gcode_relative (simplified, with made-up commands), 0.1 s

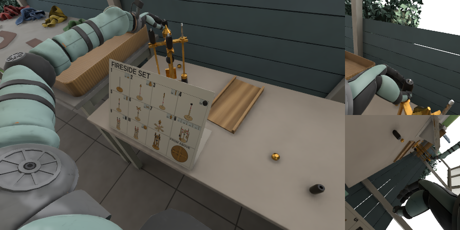R 461 -438 229, 97 -26 -1, 26 96 -5, 16, tips 13 25 105, 20 54 105, 6 53 105. L 694 454 307, 56 -63 -53, -75 -66 -1, 17, tips 13 -25 104, 17 -54 105, 4 -53 105. Base. Head 32 44. Camera 152 44 597, 48 38 -79, 52 -85 -9

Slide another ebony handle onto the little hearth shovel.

T1 G91 G1 X0.0 Y0.0 Z0.0 A0.0 B0.0 C0.0 S15.7
T2 G91 G1 X-0.5 Y-0.2 Z-1.1 A0.0 B0.0 C0.0 S2.4
T2 M100 (thumb) -1.0 6.0 2.0
T2 M100 (index) 0.0 -5.0 1.0
T2 M100 (middle) -0.2 -1.4 0.9
